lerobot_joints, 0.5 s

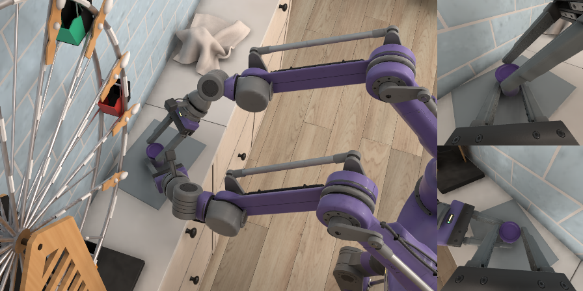R joints -5 36 107 35 51 125, 683 -4 65, 50 50 -71, 71 -71 0, 49. L joints -3 41 125 56 45 109, 683 0 20, 62 -62 -48, -71 -71 0, 39. Torso joints 281. Camera 279 707 1272, 17 -53 -83, -95 -33 1
{"right_j1.pos": -5.2, "right_j2.pos": 35.5, "right_j3.pos": 107.4, "right_j4.pos": 34.9, "right_j5.pos": 50.7, "right_j6.pos": 124.8, "right_grip.pos": 61, "left_j1.pos": -2.9, "left_j2.pos": 40.7, "left_j3.pos": 124.5, "left_j4.pos": 56.4, "left_j5.pos": 44.6, "left_j6.pos": 109.3, "left_grip.pos": 49, "t1.pos": 281.2}

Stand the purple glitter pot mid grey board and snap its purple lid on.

{"right_j1.pos": -5.0, "right_j2.pos": 36.5, "right_j3.pos": 108.9, "right_j4.pos": 35.6, "right_j5.pos": 50.5, "right_j6.pos": 124.4, "right_grip.pos": 49, "left_j1.pos": -2.9, "left_j2.pos": 40.9, "left_j3.pos": 124.3, "left_j4.pos": 56.2, "left_j5.pos": 44.6, "left_j6.pos": 109.6, "left_grip.pos": 42, "t1.pos": 280.5}
